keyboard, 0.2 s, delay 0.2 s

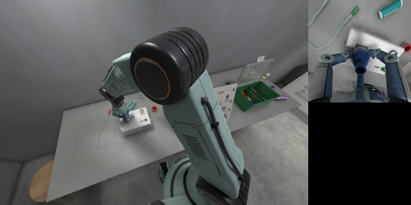R -187 592 305, 0 100 2, 99 -1 16, 41, tips 0 -28 146, 27 14 147, -22 16 146. Base. Camera 730, 0 82 57, 100 0 0

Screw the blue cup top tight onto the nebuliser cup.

> x3 thumb 0 -15 6 index 21 12 9 middle -15 12 7
